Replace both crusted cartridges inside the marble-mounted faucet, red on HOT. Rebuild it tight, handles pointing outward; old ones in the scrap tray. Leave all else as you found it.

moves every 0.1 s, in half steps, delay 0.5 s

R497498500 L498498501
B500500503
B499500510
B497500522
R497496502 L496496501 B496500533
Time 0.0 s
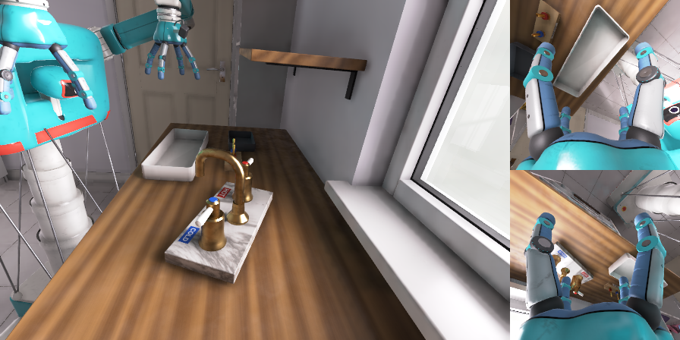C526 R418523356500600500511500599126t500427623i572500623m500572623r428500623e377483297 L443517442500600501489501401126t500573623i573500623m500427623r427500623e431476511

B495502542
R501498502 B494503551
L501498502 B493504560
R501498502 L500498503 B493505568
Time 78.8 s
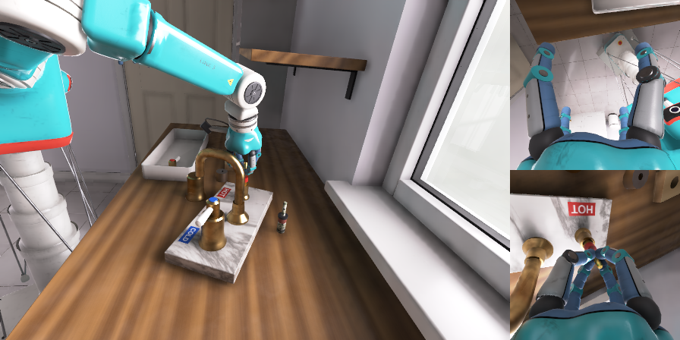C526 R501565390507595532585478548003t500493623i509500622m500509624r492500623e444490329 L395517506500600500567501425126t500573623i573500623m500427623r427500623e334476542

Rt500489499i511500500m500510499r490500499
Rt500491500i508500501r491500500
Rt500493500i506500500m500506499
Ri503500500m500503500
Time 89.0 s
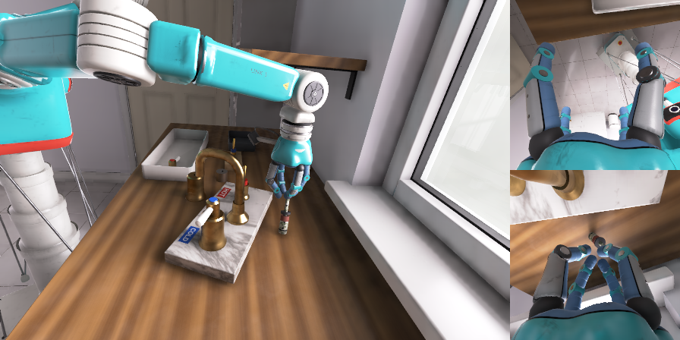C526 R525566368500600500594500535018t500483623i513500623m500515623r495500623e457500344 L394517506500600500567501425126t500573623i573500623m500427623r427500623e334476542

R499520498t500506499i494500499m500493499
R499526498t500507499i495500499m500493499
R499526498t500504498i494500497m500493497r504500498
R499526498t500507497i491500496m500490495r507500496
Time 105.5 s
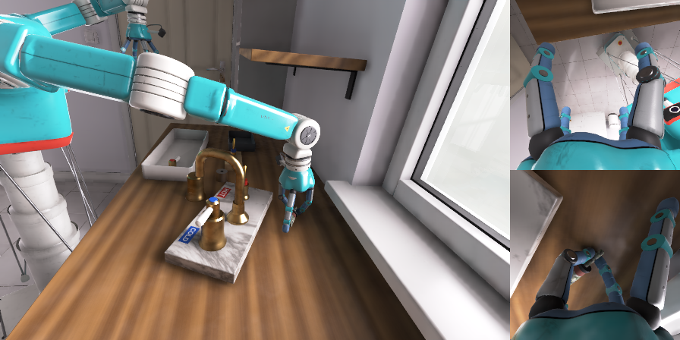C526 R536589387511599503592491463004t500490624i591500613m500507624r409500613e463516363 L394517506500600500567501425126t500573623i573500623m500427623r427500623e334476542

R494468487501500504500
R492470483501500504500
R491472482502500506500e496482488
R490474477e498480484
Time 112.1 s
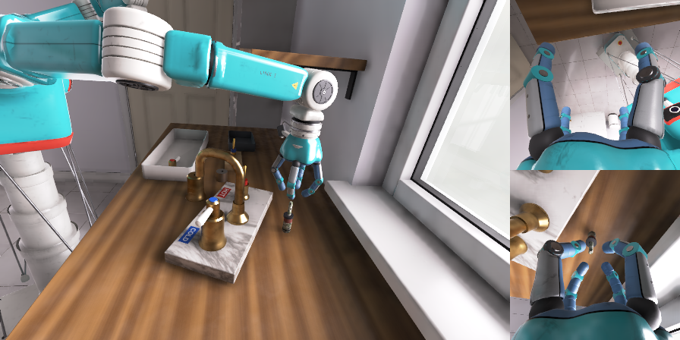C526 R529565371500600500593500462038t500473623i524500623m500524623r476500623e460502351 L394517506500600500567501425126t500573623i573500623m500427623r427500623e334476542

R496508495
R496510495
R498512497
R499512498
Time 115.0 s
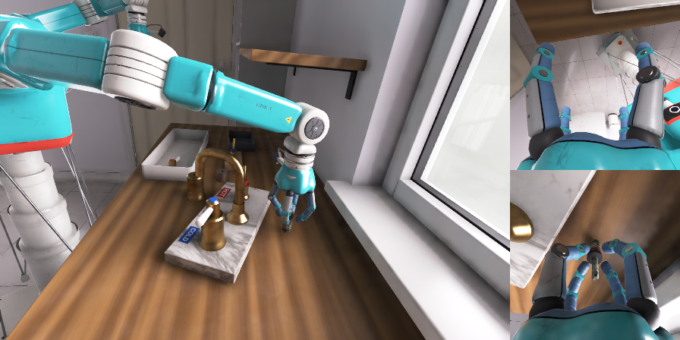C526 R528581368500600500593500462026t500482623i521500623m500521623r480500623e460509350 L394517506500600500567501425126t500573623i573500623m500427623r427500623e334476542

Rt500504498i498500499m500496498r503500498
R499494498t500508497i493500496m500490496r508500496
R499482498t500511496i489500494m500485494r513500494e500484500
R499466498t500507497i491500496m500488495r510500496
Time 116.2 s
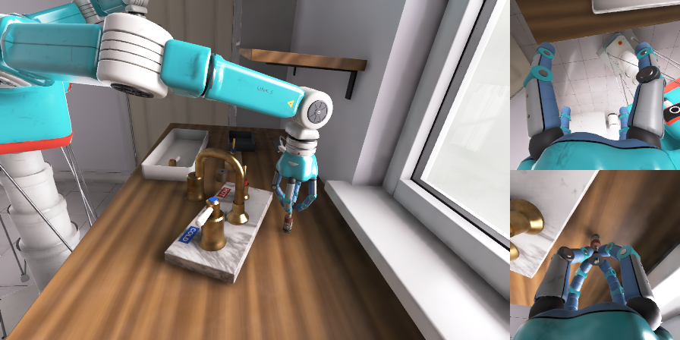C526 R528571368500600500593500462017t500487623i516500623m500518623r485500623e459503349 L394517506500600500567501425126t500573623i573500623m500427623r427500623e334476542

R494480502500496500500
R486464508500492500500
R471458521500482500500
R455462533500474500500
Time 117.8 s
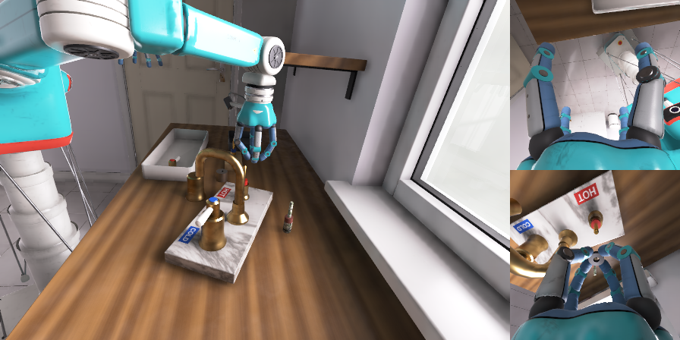C526 R504554387500600500599500514017t500487623i516500623m500518623r485500623e451491337 L394517506500600500567501425126t500573623i573500623m500427623r427500623e334476542

R500508500
hold
Ri493501497m501489495r509501496
Ri493501497m501489495r509501496
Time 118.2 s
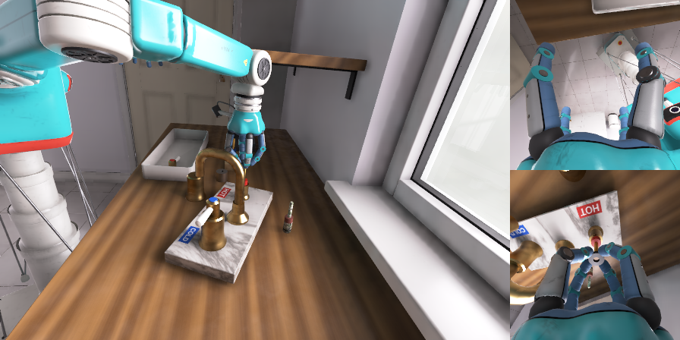C526 R500560391500600500597500523017t500487623i516500623m500518623r485500623e451493337 L395517506500600500567501425126t500573623i573500623m500427623r427500623e334476542

R499498498i493501497m501489495r509501496
R499506498i493501497m501489495r509501496
R499516498i493501497m501489495r509501496
R499522498i493501497m501488495r509501496
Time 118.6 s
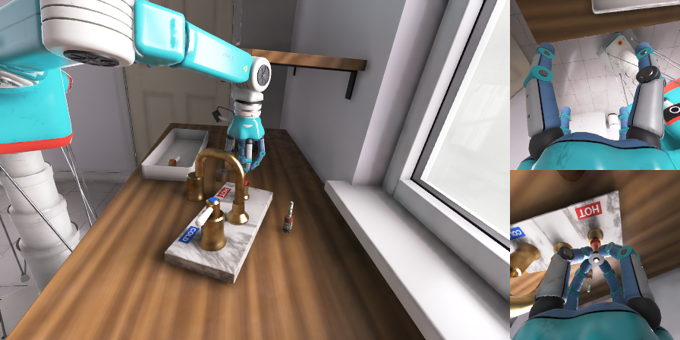C526 R500563391500600500597500523017t500487623i516500623m500518623r485500623e452493338 L394517506500600500567501425126t500573623i573500623m500427623r427500623e334476542

R499522498i493501497m501488495r509501496
R499520498i493501497m502488495r509501496e504502505
R499518498t500506497i495501498m501491497r507501497e502498506
R500510500t500502499i498500499m500497499r502500499e501498504
R500500500t500499500i501500500m500501500r499500500e500502500
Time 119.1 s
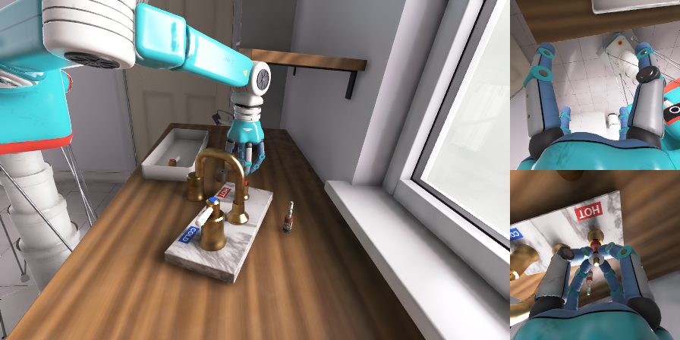C526 R500565391500600500597500523017t500487623i516500623m500518623r485500623e452494338 L394517506500600500567501425126t500573623i573500623m500427623r427500623e334476542

Rt500498500i502500500m500502500r498500500
Rt500497500i503500500m500503500r497500500
Rt500496500i504500500m500504500r496500500
Rt500489500i509500500m500509499r491500500
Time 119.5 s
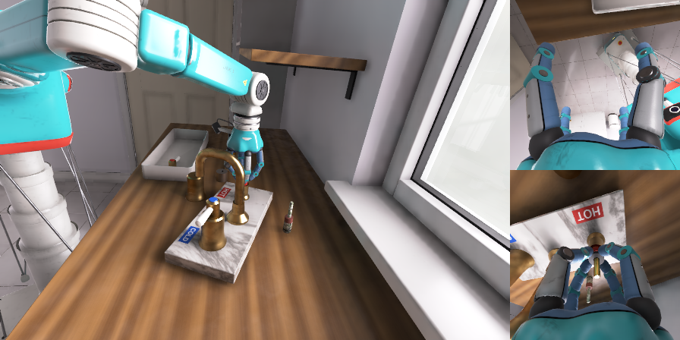C526 R500570391500600500597500523017t500487623i516500623m500518624r485500623e453495339 L394518506500600500567501425126t500573623i573500623m500427623r427500623e334476542

Rt500490500m500506499
hold
Rm500501500
hold
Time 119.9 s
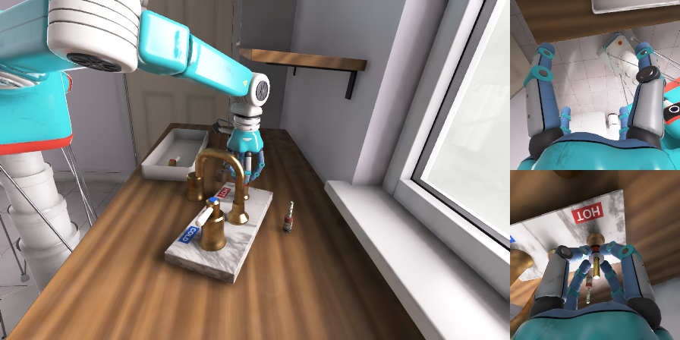C526 R500570391500600500597500523023t500484623i518500623m500520624r482500623e453495339 L394517506500600500567501425126t500573623i573500623m500427623r427500623e334476542

hold
R499476498
R499454498
R497436500
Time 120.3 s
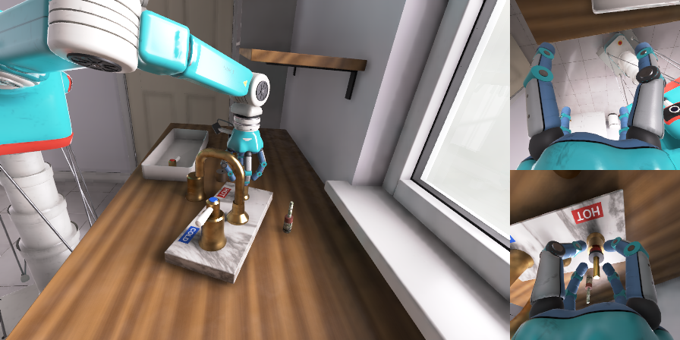C526 R500570391500600500597500523040t500474623i527500623m500527623r474500623e453495339 L394517506500600500567501425126t500573623i573500623m500427623r427500623e334476542

R500430497t500505500i496500500m500496500r504500500
R519440482i495500500m500495500r505500500
R541458468500504500500t500505500
R557488452500506500500t500502499i498500499r502500499
R567510447500506500500t500505498i493500498m500493498r507500498
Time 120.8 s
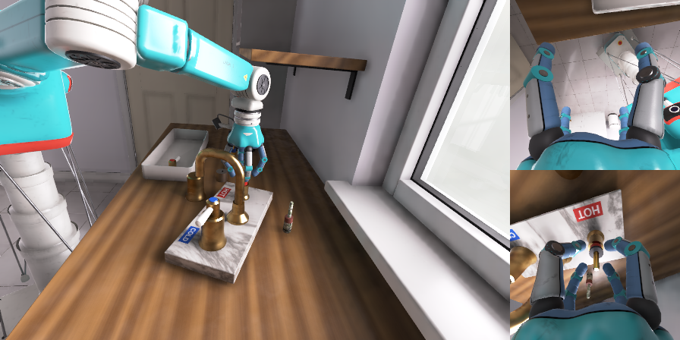C526 R500566391500600500597500523040t500474623i527500623m500527623r474500623e452494338 L395517506500600500567501425126t500573623i573500623m500427623r427500623e334476542

R569524443500504500500t500502499i498500499m500498499r502500499
R568528444500504500500t500504499i494500498m500494498r506500498
R561534449499506498500t500498501i501500501m500502501r498500501
R552536456
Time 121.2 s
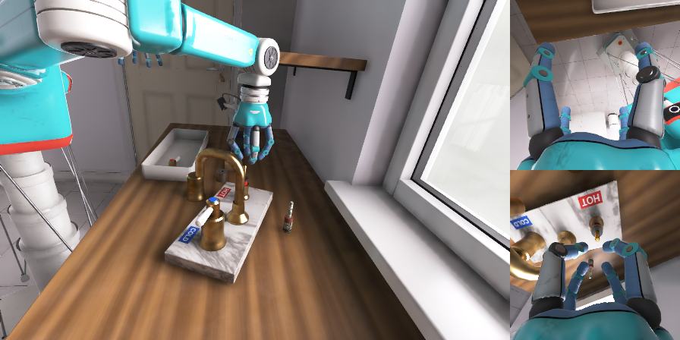C526 R506553386500600500598500521031t500479623i523500623m500523623r478500623e452492338 L394517506500600500567501425126t500573623i573500623m500427623r427500623e334476542

R533534471499502498500i503500502
R516528485m500501501
R507514492500502500500
R500502497
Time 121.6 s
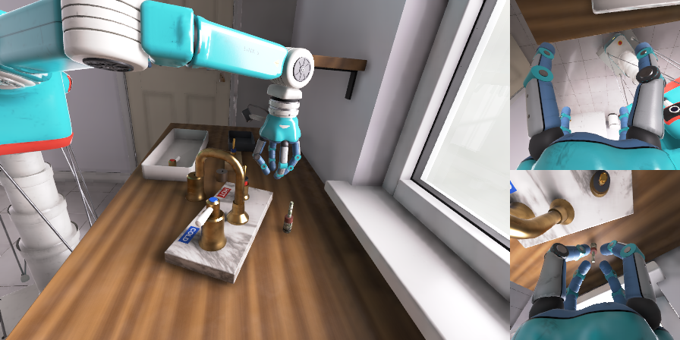C526 R520558375499600500598501518024t500482622i519500622m500519622r482500622e455496343 L394517506500600500567501425126t500573623i573500623m500427623r427500623e334476542

hold
hold
R500512497
R502528499
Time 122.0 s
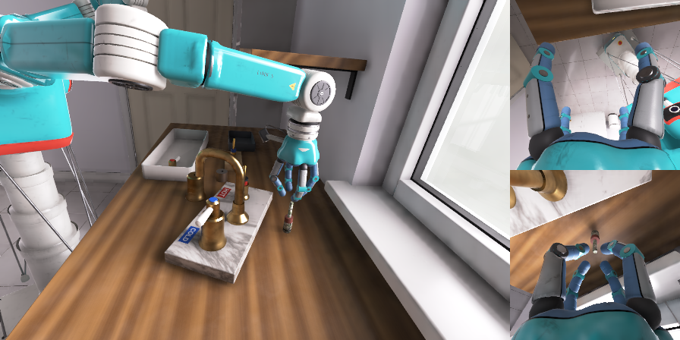C526 R528566369500600500599500516028t500480623i520500623m500521623r480500623e459502348 L395517506500600500567501425126t500573623i573500623m500427623r427500623e334476542

R500534500
R500528500t500504500i496500500m500495500r503500500e502508503
R499516498i495500500r504500500e501504502
R499506498t500504500i495500500m500494500e503502500
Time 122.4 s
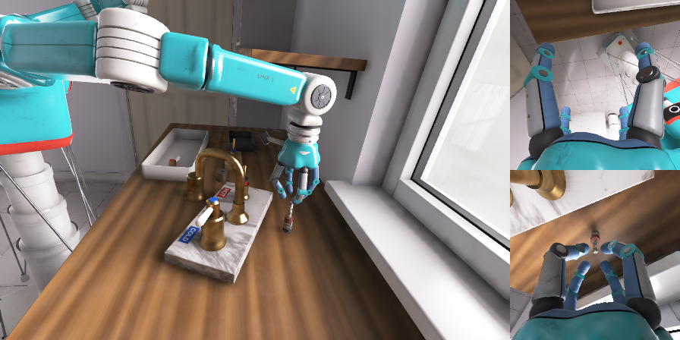C526 R528567368500600500599500515028t500480623i521500623m500521623r480500623e459503349 L394517506500600500567501425126t500573623i573500623m500427623r427500623e334476542

Rt500504500i495500499m500494499r504500500
Rt500504501i495500500m500494500r504500501
Rt500504500i495500500m500494500r504500500
Rt500505500i495500500m500495500r505500500
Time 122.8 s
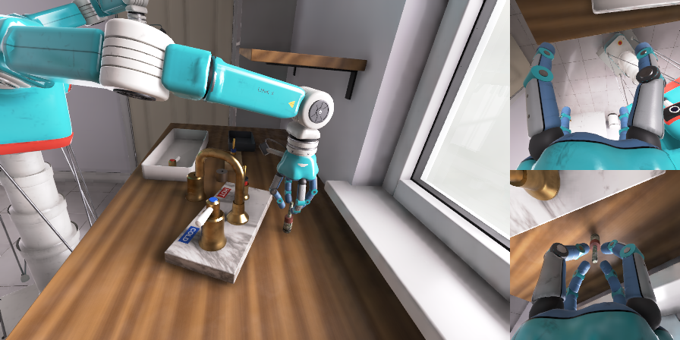C526 R529574368500600500599500515026t500480623i520500623m500520623r480500623e460506350 L395517506500600500567501425126t500573623i573500623m500427623r427500623e334476542

Rt500506500i495500500m500494500r506500500
Rt500505500i495500500m500494500r505500500
Rt500500499i495500500m500499500r506500500
Ri499500499r506500499
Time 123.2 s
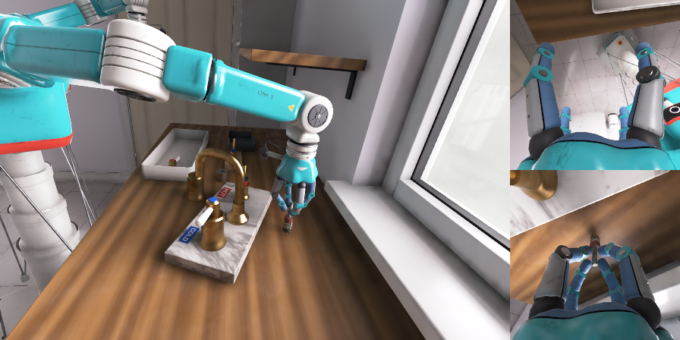C526 R529575368500600500599500515014t500486623i514500623m500513623r484500623e460506350 L395517506500600500567501425126t500573623i573500623m500427623r427500623e334476542

Rt500508496i490500494m500488493r509500495
Rt500515493i482500488m500479487r517500488
Rt500517491i478500485m500476484r520500485
R499498498t500513493i482500489m500480488r516500489
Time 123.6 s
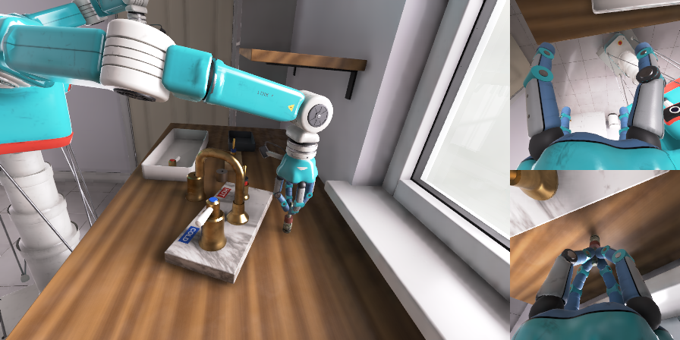C526 R529575368500600500599500515005t500490624i510500624m500509625r490500624e460506350 L394517506500600500567501425126t500573623i573500623m500427623r427500623e334476542

hold
Rr516500490
hold
hold
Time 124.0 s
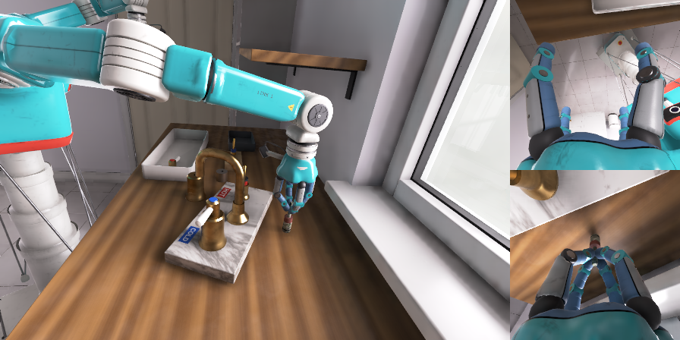C526 R529575368500600500599500515003t500492623i508500623m500508624r492500623e460506350 L395517506500600500567501425126t500573623i573500623m500427623r427500623e334476542

R500478500
R498454501
R496428501
R493410501502500499500
R487402506
R474402513504500499500
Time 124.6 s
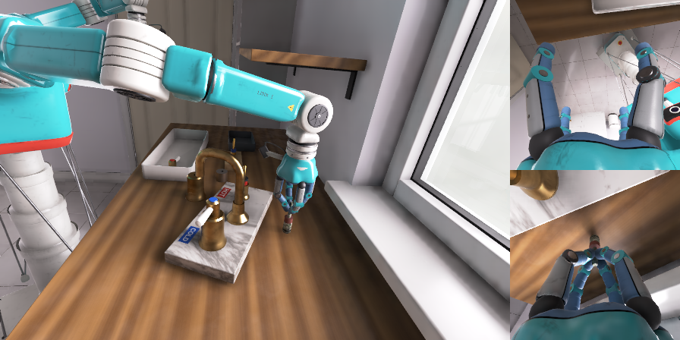C526 R529575368500600500599500515002t500492623i508500623m500508624r492500623e460505350 L394517506500600500567501425126t500573623i573500623m500427623r427500623e334476542

R454412526508500497500
R436430535510500497500
R421460542510500497500
R412486550512500496500t500514491i480500487m501478485r518500488
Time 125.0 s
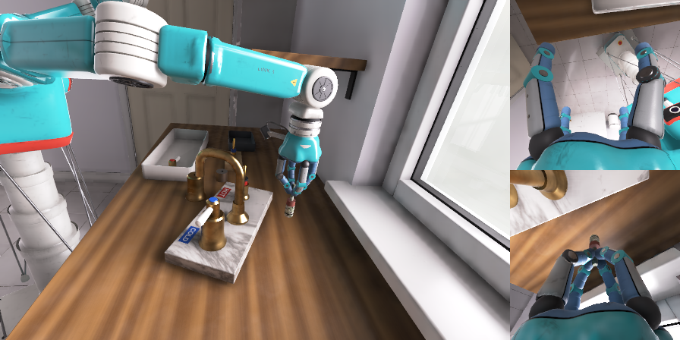C526 R528558369500600500599500515002t500492623i508500623m500508624r492500623e458498347 L394517506500600500567501425126t500573623i573500623m500427623r427500623e334476542

R407498553515500496500t500516490i478500485m501476483r520500486
R407498553515498496500t500517489i476500483m501474481r522500484
R408498555515498496500m501474481
R412500560515500496500m501474481
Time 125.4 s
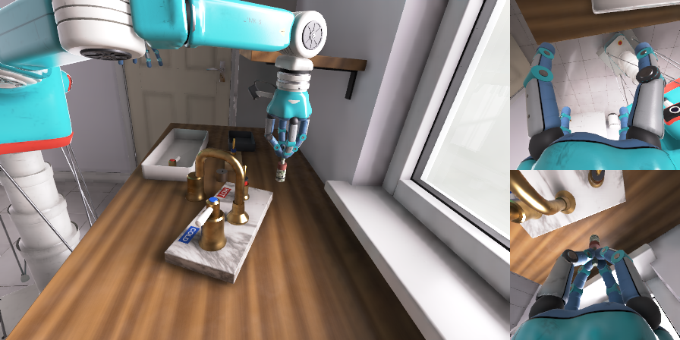C526 R519543374502600505599497515002t500492623i508500623m500508624r492500623e452491339 L394517506500600500567501425126t500573623i573500623m500427623r427500623e334476542

R430500573515500496500m501474481
R452500587516498495500
R477500600516498495500
R497498602515500496500
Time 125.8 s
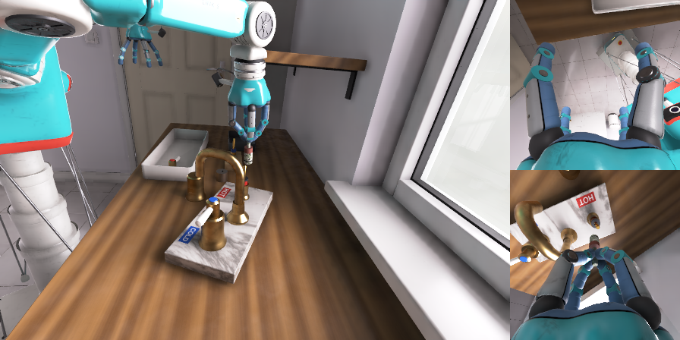C526 R499541386506599515599492515002t500492623i508500623m500507624r492500623e442485328 L394517506500600500567501425126t500573623i573500623m500427623r427500623e334476542

R504498604515500496500e549518553
R504498604515500496500e547514560
R504498604513500494500e545516564
R505500603513500494500e542518566
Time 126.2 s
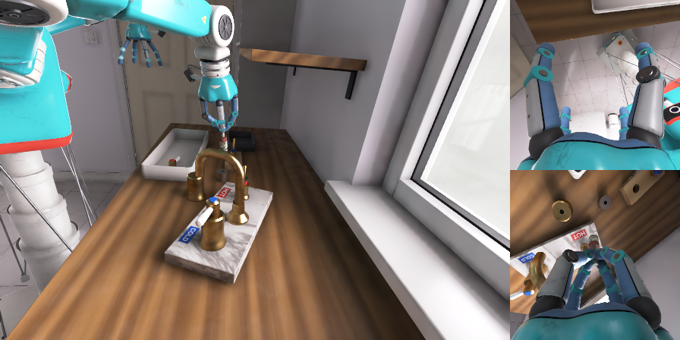C526 R484541402510596526598486514002t500492623i508500623m500507624r492500622e440484327 L394517506500600500567501425126t500573623i573500623m500427623r427500623e334476542

R505500603515500496500
R504498604516500495500
R502498603515500493500
R502498603513500494500
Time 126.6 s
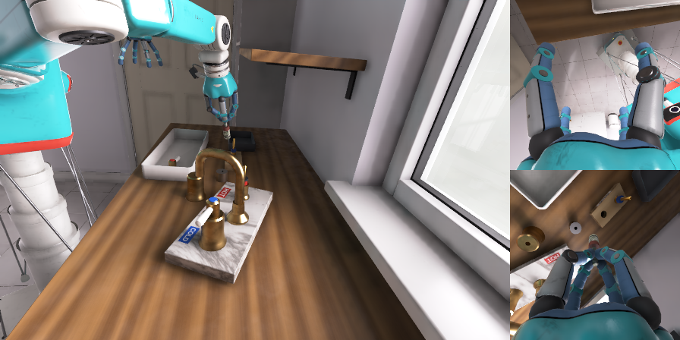C526 R484541425513593536598482512002t500492623i508500623m500507624r492500622e450488338 L394517506500600500567501425126t500573623i573500623m500427623r427500623e334476542

R504498602513500494500
R505498603513500494500m501474481r521500485
R502498603515500493500m501474481
R502498603516500495500m501474481e505514580
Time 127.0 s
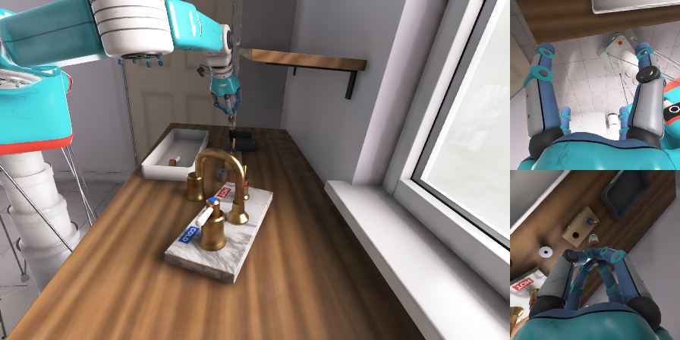C526 R485542452517587547597477510002t500492623i508500623m500507624r492500622e461493358 L394517506500600500567501425126t500573623i573500623m500427623r427500623e334476542

R502500603515500496500m501474481
R504506602513500494500m501474481r521500486
R502530590513500494500m501474481
R503556574511500494500m501474481
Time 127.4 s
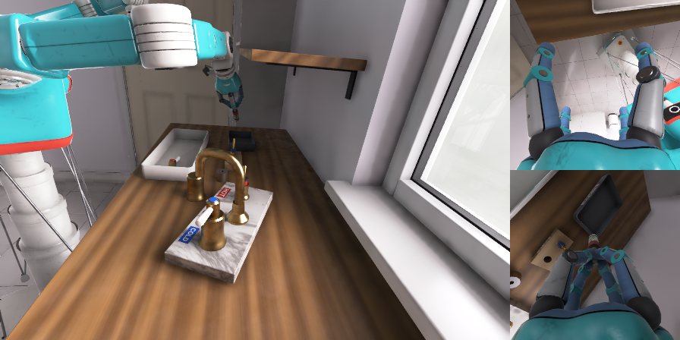C526 R486542472519582554596473508002t500492623i508500623m500507624r492500622e464497372 L395517506500600500567501425126t500573623i573500623m500427623r427500623e334476542

R503578549508500497500m502474481
R500584526m502474481
R499568508m502474481
R498544501m502474481e496520508
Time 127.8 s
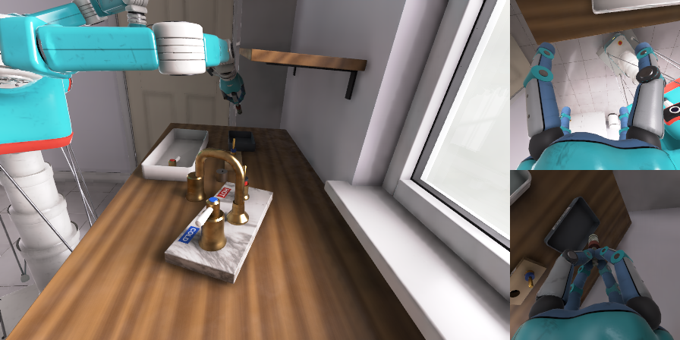C526 R487543496522575562595469504002t500492623i508500623m500507624r492500622e464501390 L394517506500600500567501425126t500573623i573500623m500427623r427500623e334476542

R499520498502502499500m502474481
Rm502474481
Rm502474481
Rm502474481
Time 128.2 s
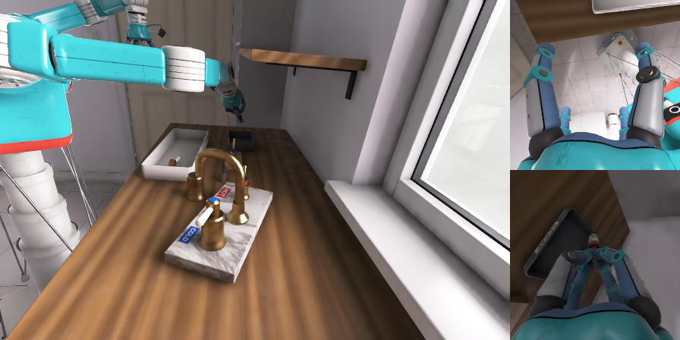C526 R487559508523571566594467503002t500492623i508500623m500507624r492500622e462512401 L395517506500600500567501425126t500573623i573500623m500427623r427500623e334476542

Rm502474481
Rm502474481
Rm502473481
R499494498m502473481
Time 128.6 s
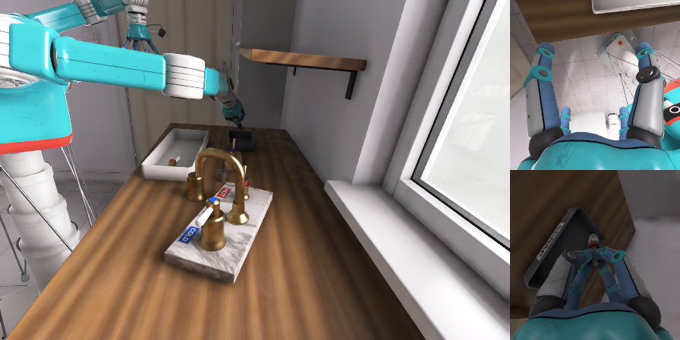C526 R487565509524571566594466502002t500492623i508500623m500507624r492500622e462515402 L394517506500600500567501425126t500573623i573500623m500427623r427500623e334476542

Rm502474481
Rm502474481
Rm502474481
Rm502474481
R496504498m502474481
R490520497t501517489m502474480
R489534496t501517489m502474480
R492542496t501517489m502474480
R496538498t501517490m502474481
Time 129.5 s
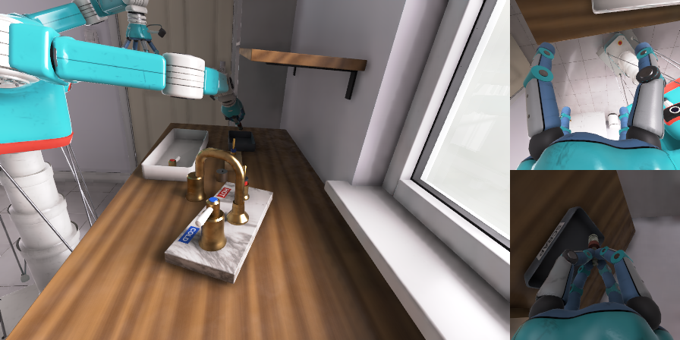C526 R487565509524571566594466502002t500492623i508500623m500507624r492500622e462515402 L395517506500600500567501425126t500573623i573500623m500427623r427500623e334476542

R499528498t501517490m502474481
R499516498t500509495i487500493m501486492r511500494
Rt500500499i499500500m500499500r501500500
Rt500499500i501500500m500501500r499500500
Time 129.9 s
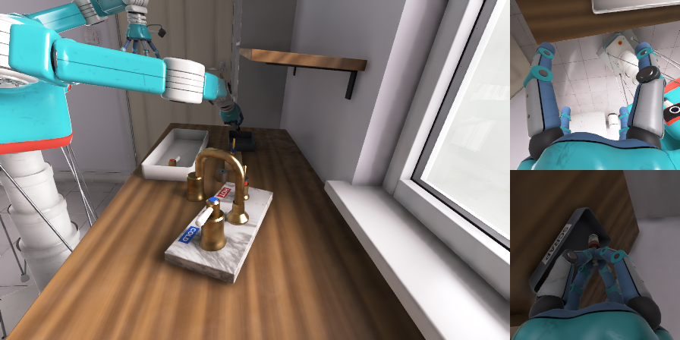C526 R486571508524571566594466502002t500492623i508500623m500507624r492500622e461517402 L395517506500600500567501425126t500573623i573500623m500427623r427500623e334476542

Rt500498499i503500499m500502499r498500499
Rt500497499i503500499m500503499r497500499
Rt500492500i508500500m500510499r492500500
Rt500489500i510500500m500512499r489500500
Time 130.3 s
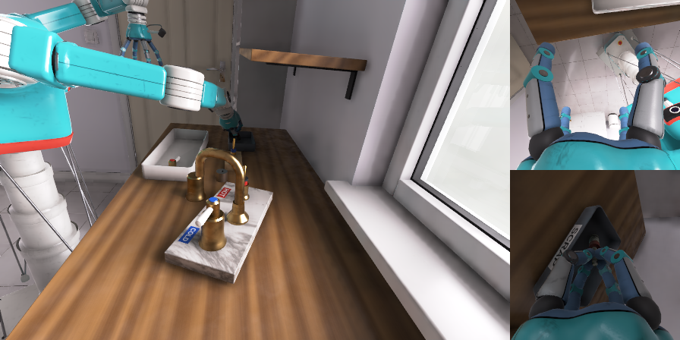C526 R486577508524571567594466502003t500492624i508500623m500508624r492500623e461522403 L395517506500600500567501425126t500573623i573500623m500427623r427500623e334476542

Rt500492500r492500500
Rm500505500r495500500
hold
hold
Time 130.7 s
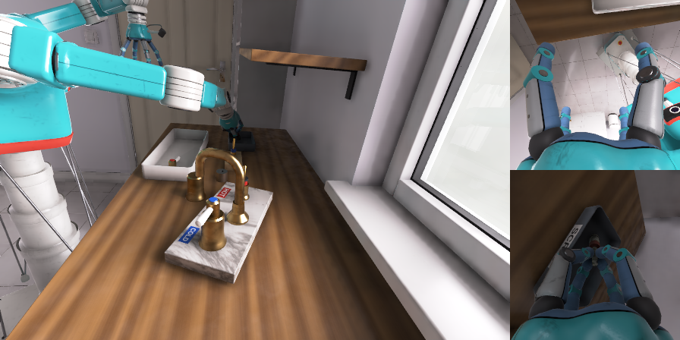C526 R486577508524571567594466502012t500487623i512500623m500512623r488500622e461522403 L395517506500600500567501425126t500573623i573500623m500427623r427500623e334476542

hold
hold
R497490492t500495500i506500500m500506500r494500500
R493480485t500486500i514500500m500514500r486500500
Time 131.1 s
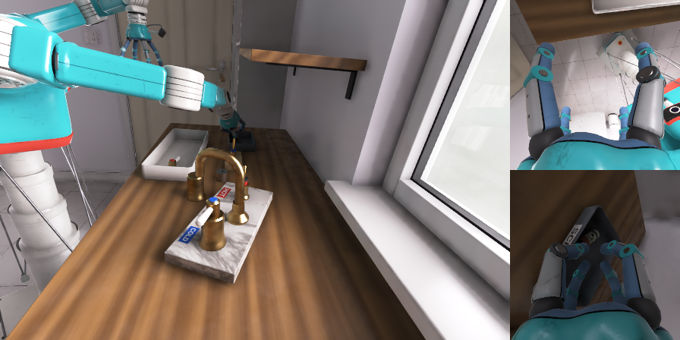C526 R486577508524571567594466502028t500479623i520500623m500521623r480500623e461522403 L395517506500600500567501425126t500573623i573500623m500427623r427500623e334476542

R490472477
R488466469499498498500
R482454458490494497500e514458466
R475448446482488496500e513444459
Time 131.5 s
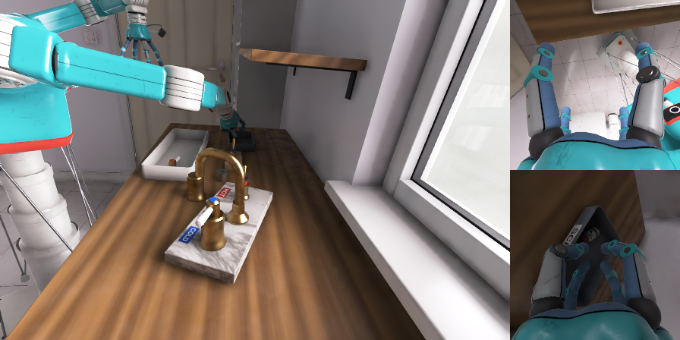C526 R486576508524571566594466502030t500478623i521500623m500522623r479500623e461521402 L395517506500600500567501425126t500573623i573500623m500427623r427500623e334476542

R468466431475482494500e510450459
R464488419469480494500
R472498413469478494500
R482502412471476495500
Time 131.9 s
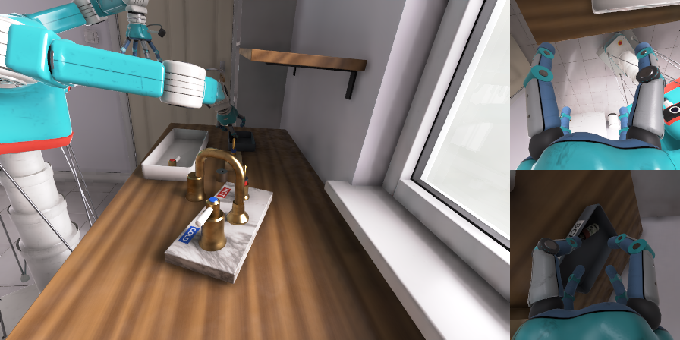C526 R484571502524571566594466503055t500466623i533500623m500534623r467500623e463519397 L395517506500600500567501425126t500573623i573500623m500427623r427500623e334476542

R495502410470476498500
R506502408470476498500
R511502407470474498500
R512502409472474500500
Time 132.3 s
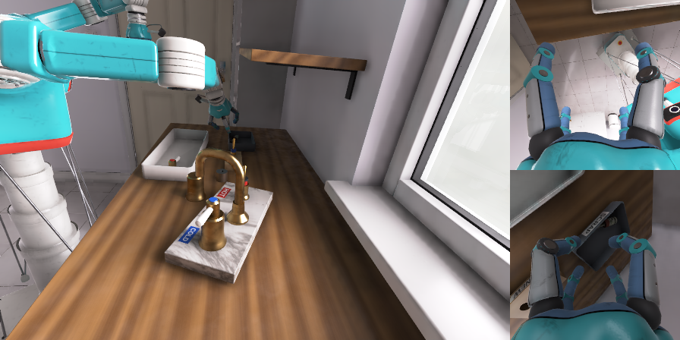C526 R477565486520582554590464523056t500465623i534500623m500535623r466500623e465508387 L394517506500600500567501425126t500573623i573500623m500427623r427500623e334476542

R514502408471474502500e493480459
R514504408471474502500e493480465
R512502409474474503500
R512504409474472506500
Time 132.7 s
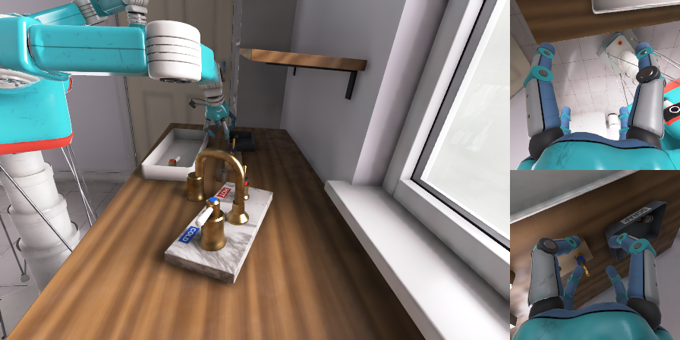C526 R477567463513593535582470550056t500465623i534500623m500535623r466500623e465501373 L395517506500600500567501425126t500573623i573500623m500427623r427500623e334476542

R512516412474474506500
R509528421477476506500
R506536447485484504500
R504534473493492501500
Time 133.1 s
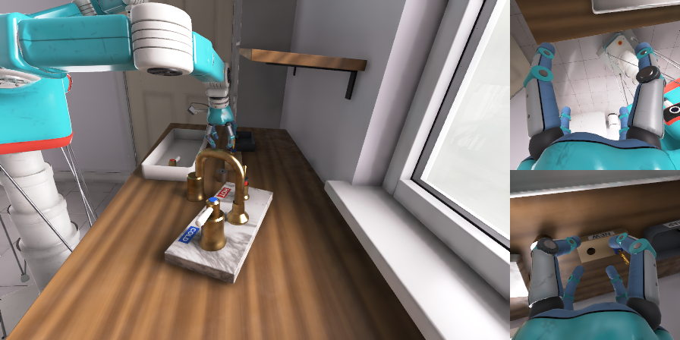C526 R480568445507598519571482568056t500465623i534500623m500535623r466500623e464498366 L394517506500600500567501425126t500573623i573500623m500427623r427500623e334476542

R500520490
R499504498500500500500
hold
hold
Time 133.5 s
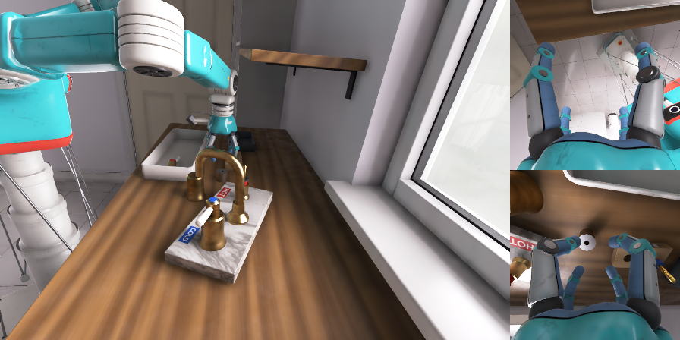C526 R482573426500600502558498582056t500465623i534500623m500535623r466500623e462498359 L394517506500600500567501425126t500573623i573500623m500427623r427500623e334476542

R500518500
R500536500
R499542498
R499536498t500504500i496500500m500496500r503500500
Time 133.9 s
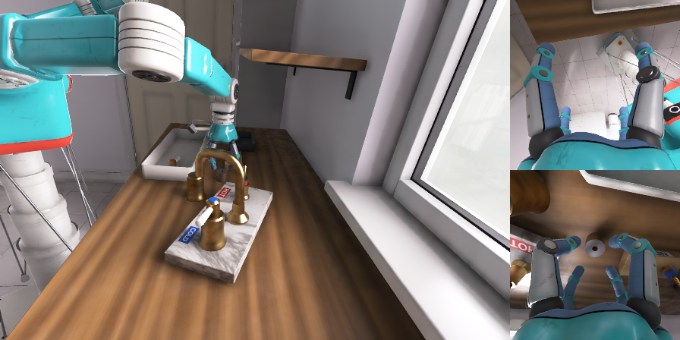C526 R482577424500600500556500583056t500465623i534500623m500535623r466500623e462500358 L394517506500600500567501425126t500573623i573500623m500427623r427500623e334476542

R499520498m500495500r504500500
R497506500t500505500i496500500m500495500
Rt500504500i496500500m500495500r504500500
Rt500504500i496500500m500495500r504500500
